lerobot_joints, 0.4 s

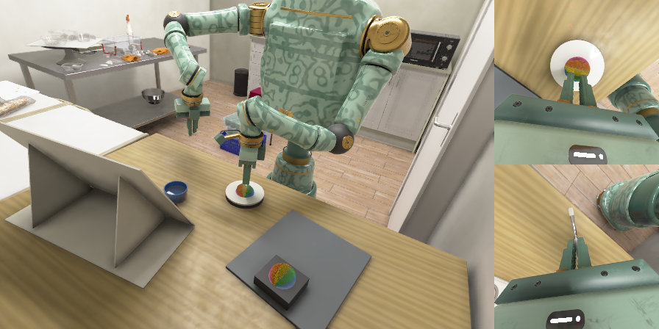R joints 86 42 -108 107 -130 94 159, 398 -219 103, -7 -14 -99, -88 48 -1, 6. L joints 30 1 -33 92 135 149 -79, 434 76 68, 2 0 -100, -81 -59 -1, 12. Torso joints 450. Base. Camera 967 501 554, -66 -53 -54, -66 75 7
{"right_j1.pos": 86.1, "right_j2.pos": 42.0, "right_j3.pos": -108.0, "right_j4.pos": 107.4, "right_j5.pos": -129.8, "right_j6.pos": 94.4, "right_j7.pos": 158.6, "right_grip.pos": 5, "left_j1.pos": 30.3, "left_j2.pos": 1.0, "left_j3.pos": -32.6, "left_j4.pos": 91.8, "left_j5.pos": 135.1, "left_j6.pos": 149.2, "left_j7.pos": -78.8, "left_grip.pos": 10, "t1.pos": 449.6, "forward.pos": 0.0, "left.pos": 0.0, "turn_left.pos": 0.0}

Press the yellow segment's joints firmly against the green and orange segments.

{"right_j1.pos": 86.0, "right_j2.pos": 42.0, "right_j3.pos": -108.0, "right_j4.pos": 107.3, "right_j5.pos": -129.8, "right_j6.pos": 94.3, "right_j7.pos": 158.6, "right_grip.pos": 0, "left_j1.pos": 30.6, "left_j2.pos": 0.7, "left_j3.pos": -32.3, "left_j4.pos": 91.1, "left_j5.pos": 134.1, "left_j6.pos": 150.2, "left_j7.pos": -77.1, "left_grip.pos": 47, "t1.pos": 449.6, "forward.pos": 0.0, "left.pos": 0.0, "turn_left.pos": 0.0}
